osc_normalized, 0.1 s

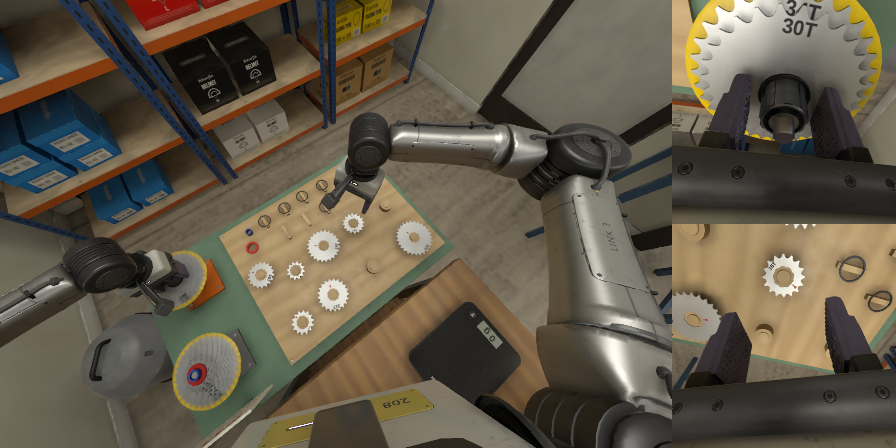R 458 -102 200, -13 11 -99, 65 76 0, 62. L 367 376 129, 0 0 -100, -41 91 0, 52. Base. Camera 215 -10 691, 35 -7 -93, -19 -98 0

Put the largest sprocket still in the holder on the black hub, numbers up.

[-0.027, -0.101, -0.056, 0.001, -0.002, -0.090, -0.26, 0.000, -0.004, 0.093, 0.001, 0.003, -0.014, -0.10, 0.000, 0.000, 0.000]
